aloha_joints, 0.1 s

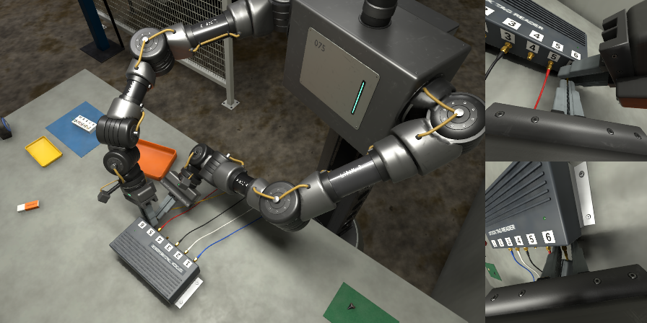R joints 81 23 -104 66 -47 18 -55, 635 -122 895, 5 49 -87, 25 -85 -47, 18. L joints 58 -14 -100 65 -11 -85 -49, 605 -125 898, 87 12 -48, 27 -93 26, 1. Torso joints 806. Base. Camera 668 384 1786, -34 -48 -81, -82 58 0
[1.020, -0.239, -1.738, 1.127, -0.186, -1.486, -0.858, 0.01, 1.411, 0.393, -1.822, 1.150, -0.814, 0.315, -0.967, 0.16, 0.806, 0.000, 0.000, 0.000]

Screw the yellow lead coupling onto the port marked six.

[1.021, -0.236, -1.738, 1.131, -0.186, -1.483, -0.858, 0.00, 1.517, 0.218, -1.947, 1.218, -1.007, 0.005, -0.822, 0.21, 0.806, 0.000, 0.000, 0.000]
